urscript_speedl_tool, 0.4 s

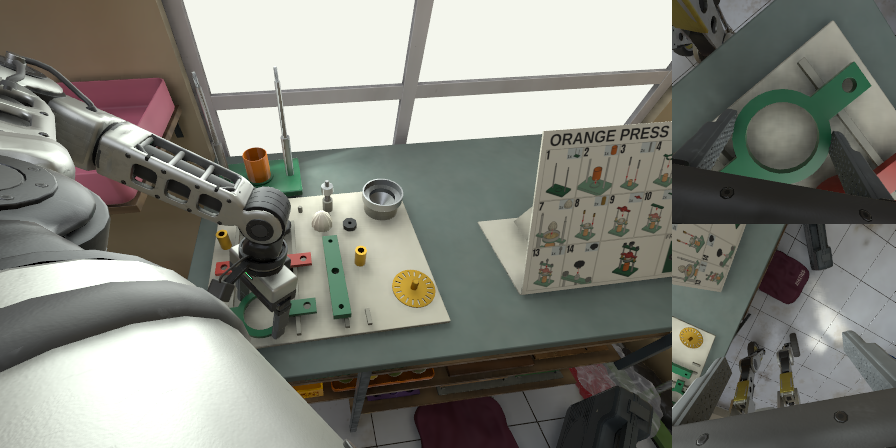R 466 132 130, 0 100 0, 75 0 -66, 110. L -132 505 252, -18 97 -18, -72 0 70, 90. Base. Head 41 48. Camera 539, 0 74 67, 100 0 0

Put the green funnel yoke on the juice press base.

speedl(in_tool([0.000, 0.000, 0.000, 0.00, 0.00, 0.00]), a=5) # right
rq_move(0) # right
speedl(in_tool([-0.001, 0.029, -0.079, 0.01, -0.05, -0.44]), a=5) # left
rq_move(70) # left
set_base([0.000, 0.000, 0.000])
set_head([0.00, 0.00])
